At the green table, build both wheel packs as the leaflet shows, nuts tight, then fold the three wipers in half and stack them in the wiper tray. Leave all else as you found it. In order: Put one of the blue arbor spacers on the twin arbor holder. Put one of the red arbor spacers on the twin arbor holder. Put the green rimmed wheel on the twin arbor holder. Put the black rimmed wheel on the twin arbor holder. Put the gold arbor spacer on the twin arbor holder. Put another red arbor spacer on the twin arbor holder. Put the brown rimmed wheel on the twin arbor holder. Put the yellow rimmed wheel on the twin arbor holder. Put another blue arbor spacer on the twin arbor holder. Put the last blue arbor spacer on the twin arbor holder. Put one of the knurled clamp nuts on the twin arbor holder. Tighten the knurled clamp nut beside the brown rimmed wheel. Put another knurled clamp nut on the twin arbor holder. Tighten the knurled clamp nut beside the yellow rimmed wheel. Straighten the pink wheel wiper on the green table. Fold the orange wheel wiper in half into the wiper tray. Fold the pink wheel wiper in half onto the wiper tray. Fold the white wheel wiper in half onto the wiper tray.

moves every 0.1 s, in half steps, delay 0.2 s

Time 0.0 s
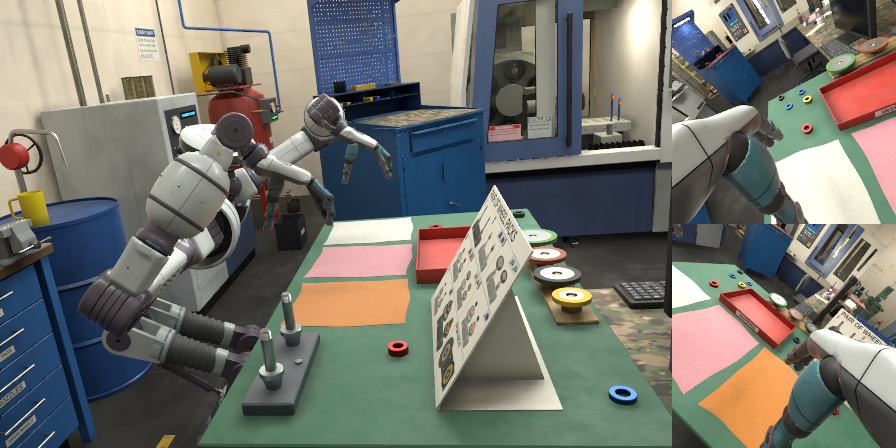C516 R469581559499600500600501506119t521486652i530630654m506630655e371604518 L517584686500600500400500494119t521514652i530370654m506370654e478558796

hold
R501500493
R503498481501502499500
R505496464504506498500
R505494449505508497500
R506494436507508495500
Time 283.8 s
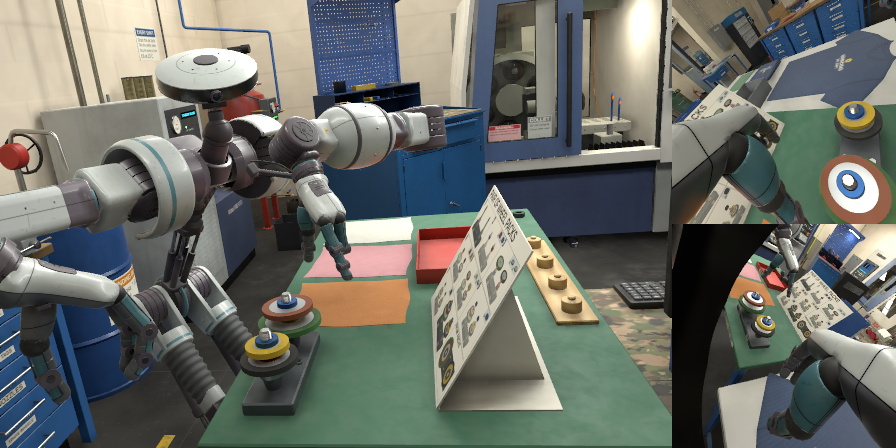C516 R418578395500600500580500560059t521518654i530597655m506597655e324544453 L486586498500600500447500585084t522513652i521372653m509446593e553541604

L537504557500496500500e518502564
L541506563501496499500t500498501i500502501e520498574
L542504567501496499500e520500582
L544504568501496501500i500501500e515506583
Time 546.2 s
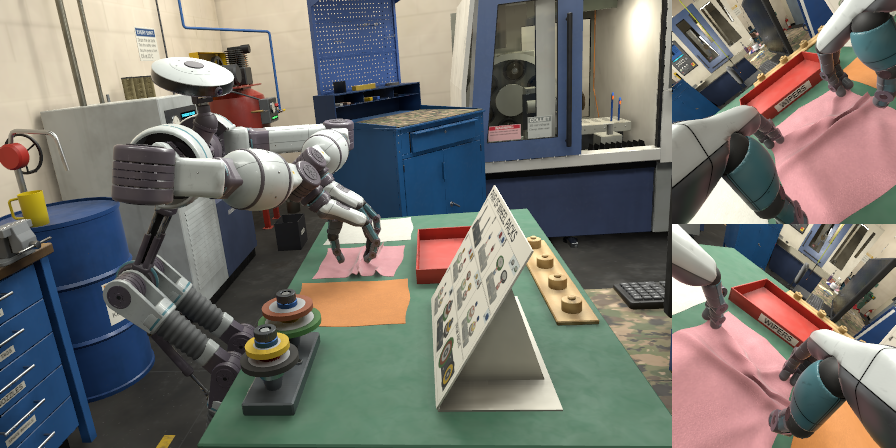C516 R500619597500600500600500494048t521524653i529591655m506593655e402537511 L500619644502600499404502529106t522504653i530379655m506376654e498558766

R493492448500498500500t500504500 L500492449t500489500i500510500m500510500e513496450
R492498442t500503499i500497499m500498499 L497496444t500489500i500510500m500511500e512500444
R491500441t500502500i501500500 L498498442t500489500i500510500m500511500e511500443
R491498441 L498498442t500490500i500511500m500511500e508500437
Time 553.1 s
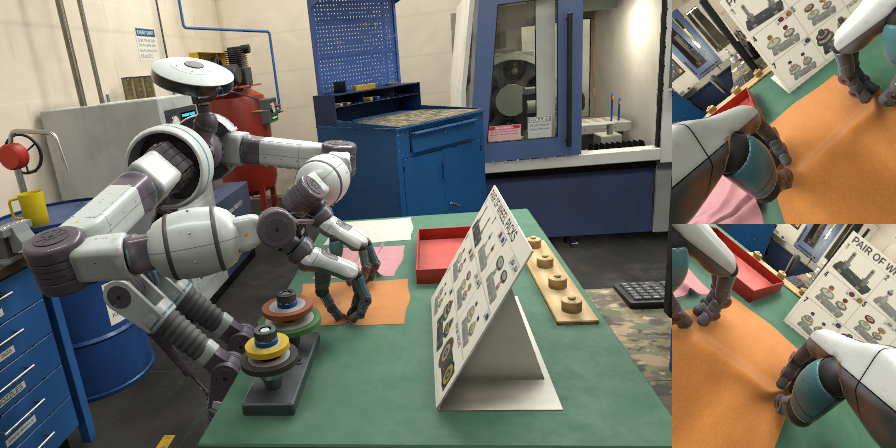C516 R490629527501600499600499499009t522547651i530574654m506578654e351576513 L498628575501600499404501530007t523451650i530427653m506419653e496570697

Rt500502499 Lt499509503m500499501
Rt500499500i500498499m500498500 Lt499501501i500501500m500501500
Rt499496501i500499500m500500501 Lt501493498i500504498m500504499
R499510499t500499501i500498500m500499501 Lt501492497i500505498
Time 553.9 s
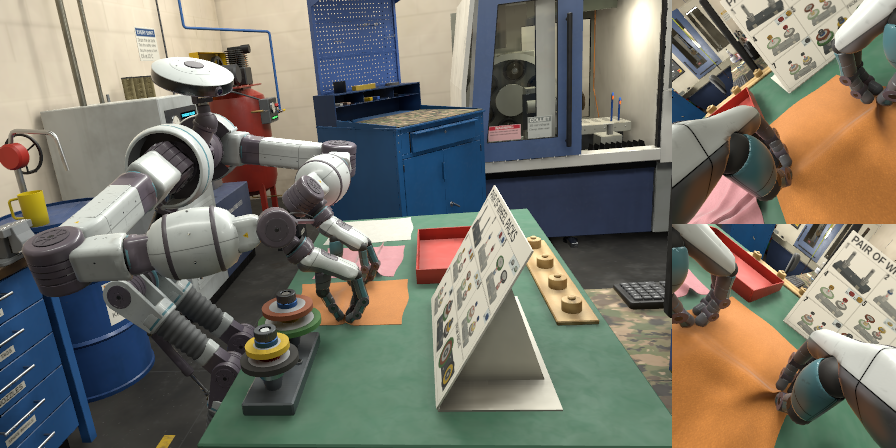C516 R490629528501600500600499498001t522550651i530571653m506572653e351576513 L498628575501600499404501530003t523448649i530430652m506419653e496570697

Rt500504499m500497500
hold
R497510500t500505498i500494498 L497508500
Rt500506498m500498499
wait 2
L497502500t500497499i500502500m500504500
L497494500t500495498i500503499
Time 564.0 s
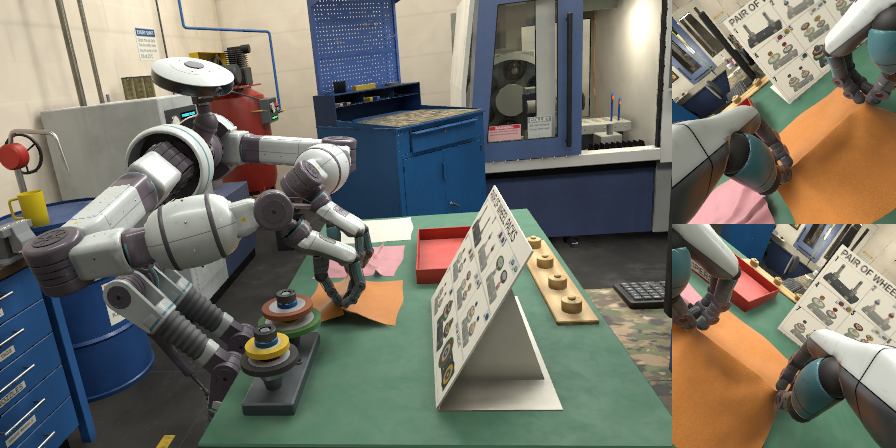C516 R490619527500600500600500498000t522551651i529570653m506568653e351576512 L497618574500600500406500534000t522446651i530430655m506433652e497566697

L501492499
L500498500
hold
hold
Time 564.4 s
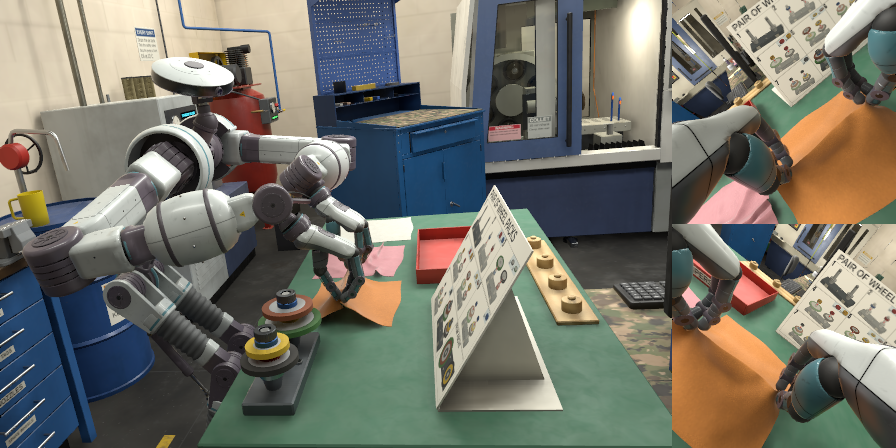C516 R490617527500600500600500498000t522551651i529570653m506568653e352576512 L497615573500600500406500534000t522446651i530430655m506433652e497565696

hold
R500494500 L500494500
R501486501 L500486500
R501476501 L501476499
R503470500 L503470500
R503462500 L503462500e503470500
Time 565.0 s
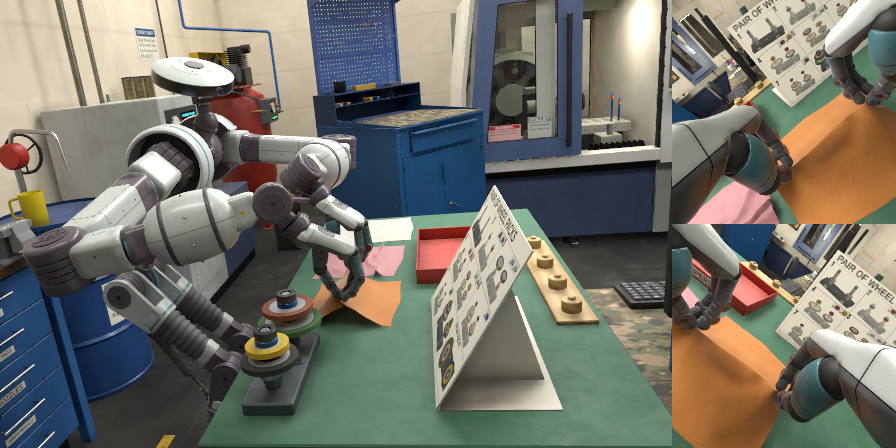C516 R490615527500600500600500498000t522551651i529570653m506568653e352576512 L497614573500600500406500534000t522446651i530430655m506433652e497564696

R501456499 L501456499e503448497
R501454499 L501454499e503434500
R501456499 L501454499e501446501
R503456500 L503454500e502460504
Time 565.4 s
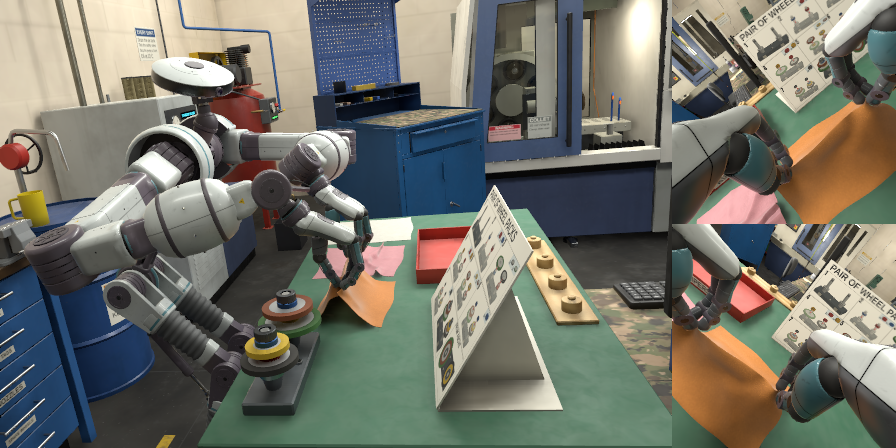C516 R490608527500600500600500498000t522551651i529570653m506568653e354575512 L497606573500600500406500534000t522446651i530430655m506433652e497558696

R503456500 L503454500e500454503
R503454500 L503454500e497438500
R501454501 L503454500e497446503
R501456501 L501456501e497460503
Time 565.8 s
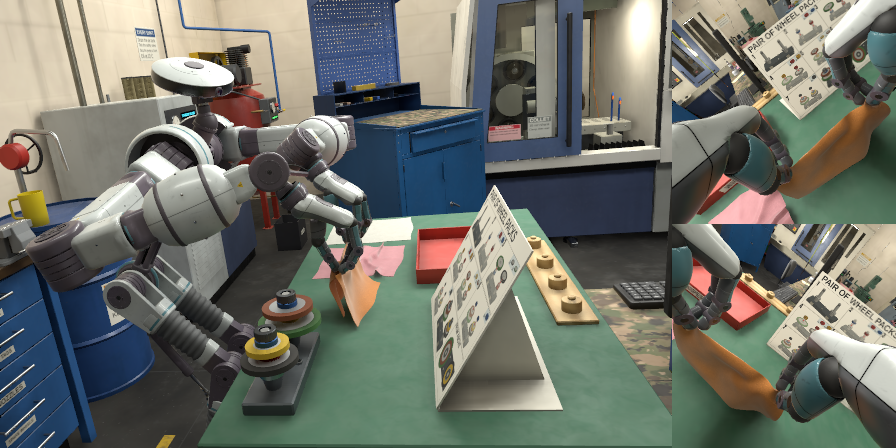C516 R491599527500600500600500498000t522551651i529570653m506568653e356573511 L498597573500600500406500534000t522446651i530430655m506433652e497548696

R503458503 L503460503e496452504
R506462508 L506460505e496442510
R506470514 L508468512e498456517
R508476521 L508476521e503478521
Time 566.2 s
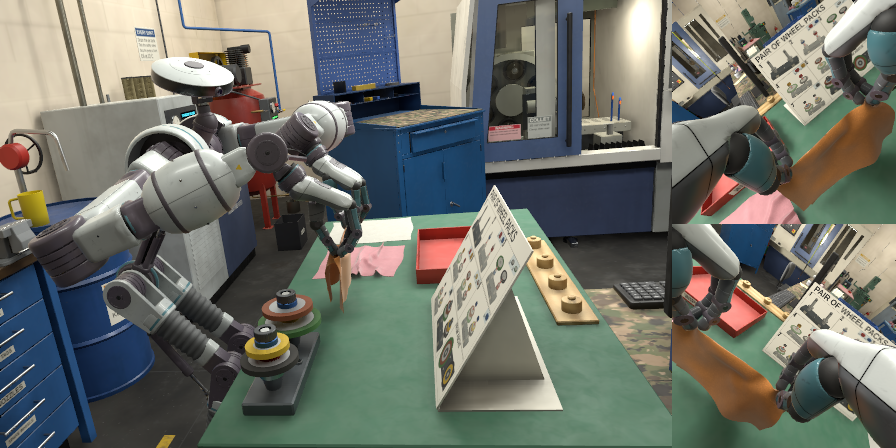C516 R491589527500600500600500498000t522551651i529570653m506568653e359570510 L498588573500600500406500534000t522446651i530430655m506433652e496537697

R513484528 L510484528e506488527
R515494535 L515492535
R516494539 L516492539
R514498542 L517500542
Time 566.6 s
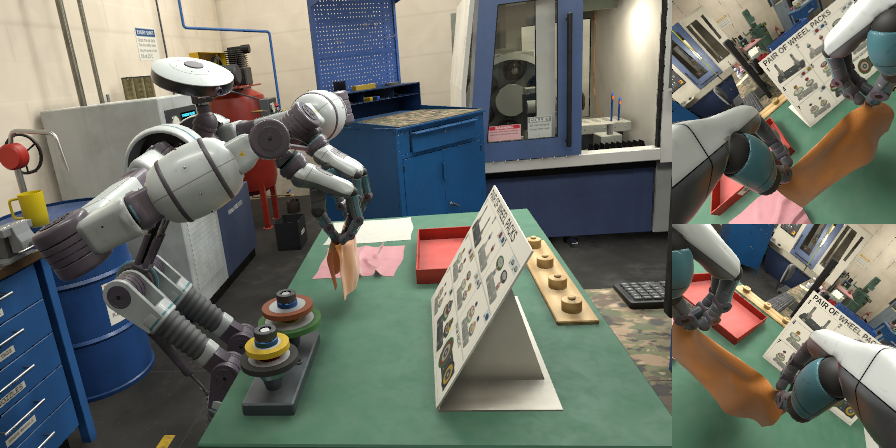C516 R493584531500600500600500498000t522551651i529570653m506568653e362567509 L500583577500600500406500534000t522446651i530430655m506433652e497531701

R515500543 L515500543
R515500543 L517500542
R517500542 L517500542e508498545
R517500542 L517500542e507496544
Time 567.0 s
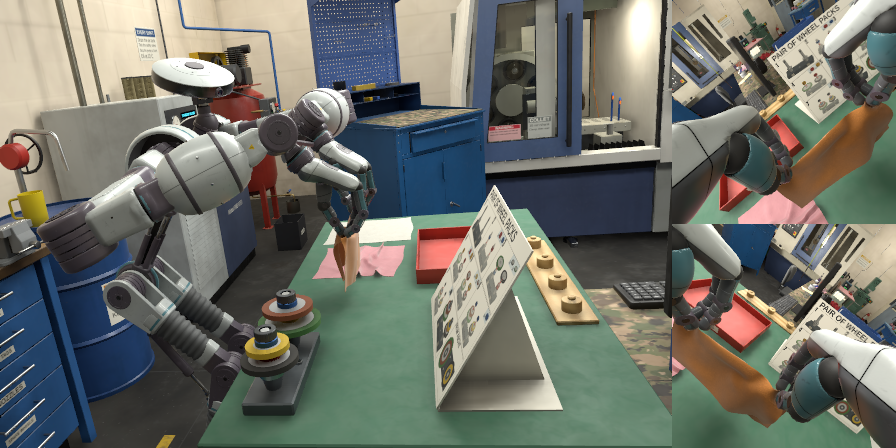C516 R496583540500600500600500498000t522551651i529570653m506568653e366563508 L503582586500600500406500534000t522446651i530430655m506433652e499531710

R515500543 L515500543e507500544
R515502543 L515502543e507504546
R515500543 L515498543e505502545
R515500543 L517500542e504500544
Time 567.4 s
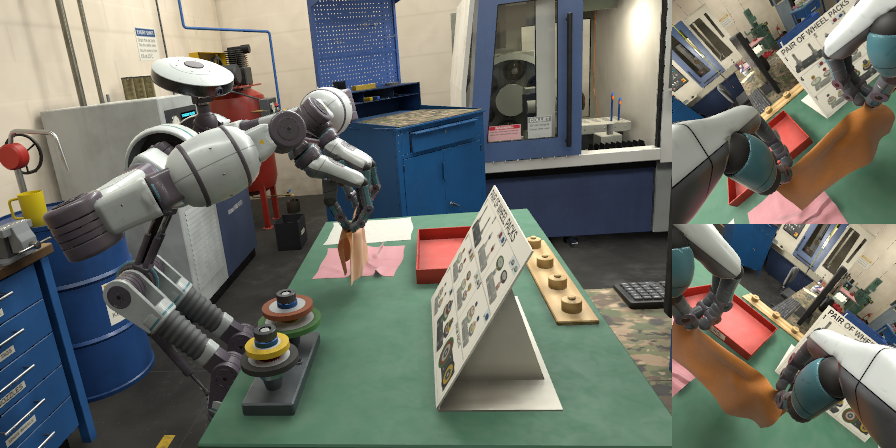C516 R499583549500600500600500498000t522551651i529570653m506568653e370557508 L506582594500600500406500534000t522446651i530430655m506433652e500531719

R517498542 L517500542e502498542
R517500542 L517500542
R515500543 L515498543
R515498543 L517498542
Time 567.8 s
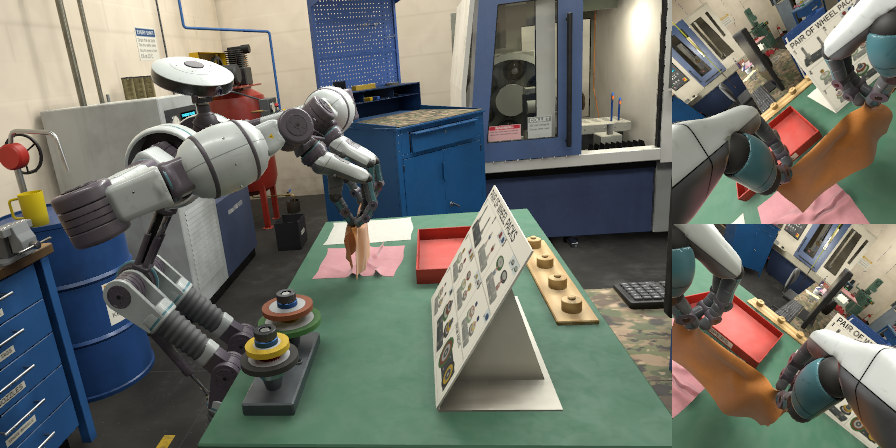C516 R502583558500600499600500498000t522551651i529570653m506568653e376551507 L510582603500600500406500534000t522446651i530430655m506433652e501531728

R515500543 L517500542
R517500542 L517500542
R517500542 L515500543
R514500542 L515500543e500520545
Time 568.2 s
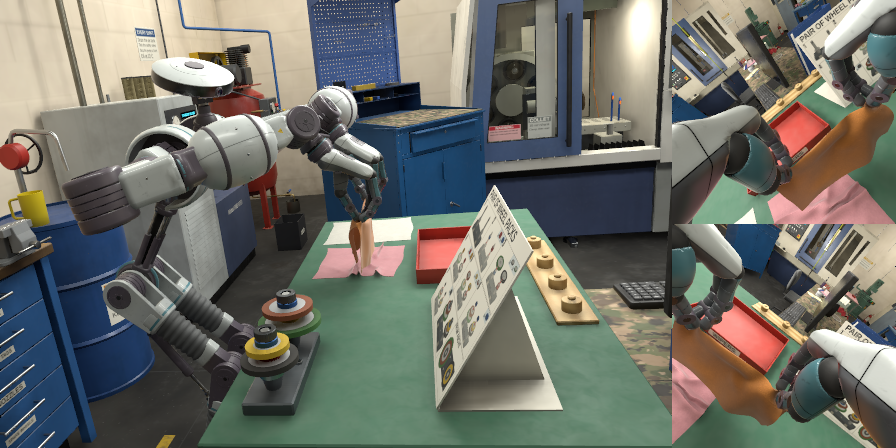C516 R506583567500600500600500498000t522551651i529570653m506568653e382545508 L513582612500600500406500534000t522446651i530430655m506433652e501532737

R514500542e533472505 L515500543
R515500543e539476508 L517500542
R515502543501498501500e540476509 L517500542
R517498542e539470510 L517498542
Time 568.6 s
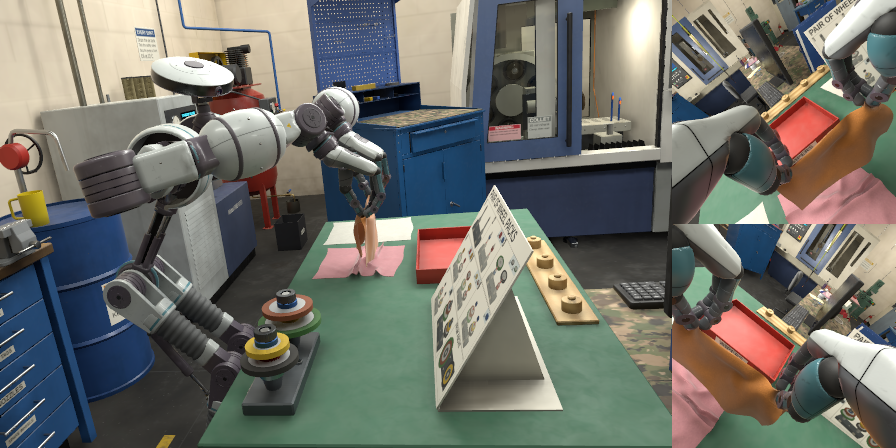C516 R509583575500600499600500498000t522551651i529570653m506568653e389538509 L516581621500600500406500534000t522446651i530430655m506433652e501535746

R517498542 L517498542
R514500539 L515500540
R512500535 L512500532
R508500524 L508502524
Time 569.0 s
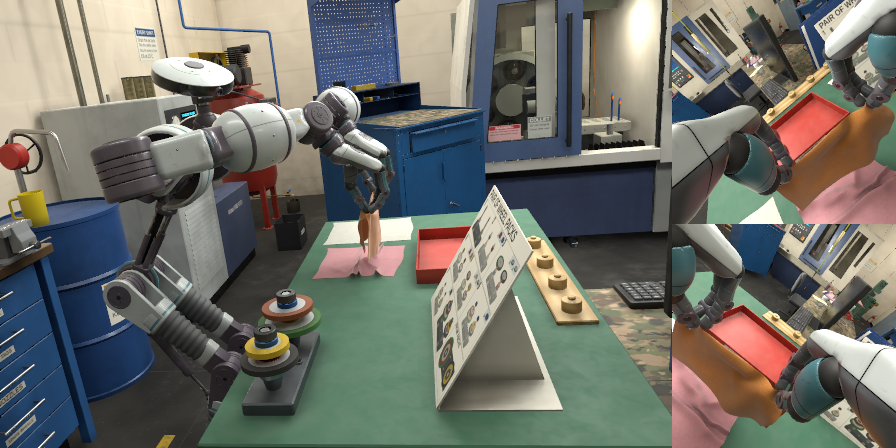C516 R512583584499600500600501499000t522551651i529570653m506568653e397532511 L519581630500600500406500534000t522446651i530430655m506433652e500536755

R505500515 L507500517
R503500508
hold
L500500500
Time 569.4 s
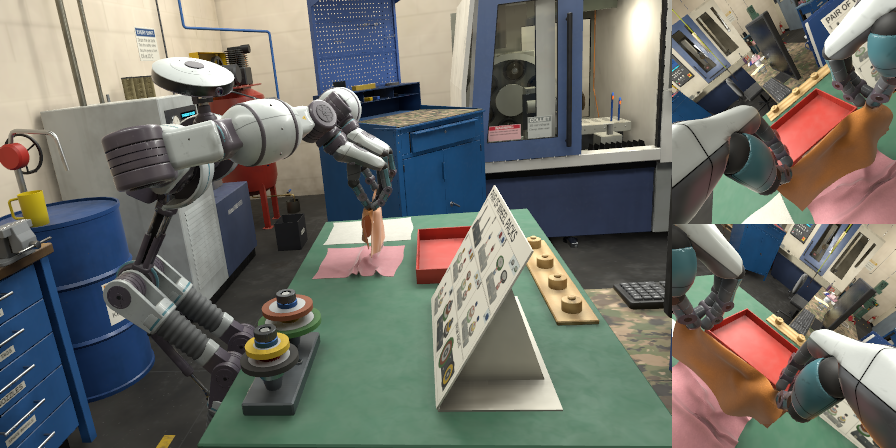C516 R514583590499600500600501499000t522551651i529570653m506568653e402528512 L521581635500600500406500534000t522446651i530430655m506433652e499537761

hold
hold
hold
hold
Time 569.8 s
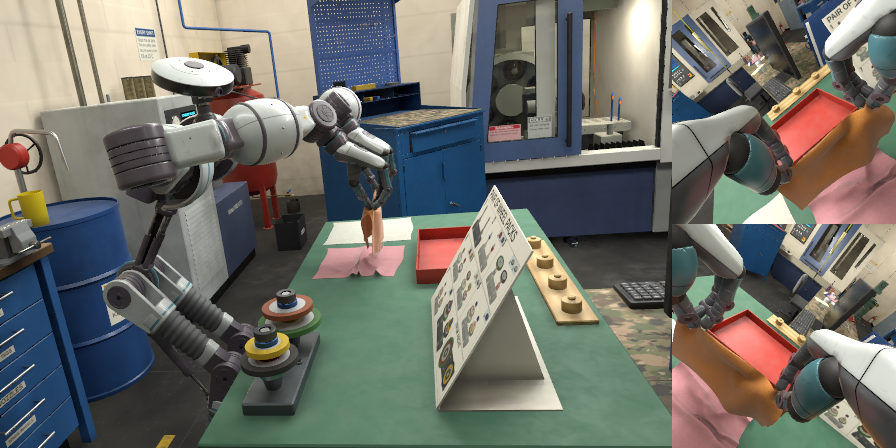C516 R514583590499600500600501499000t522551651i529570653m506568653e402528512 L522581636500600500406500534000t522446651i530430655m506433652e499537761

hold
hold
hold
hold
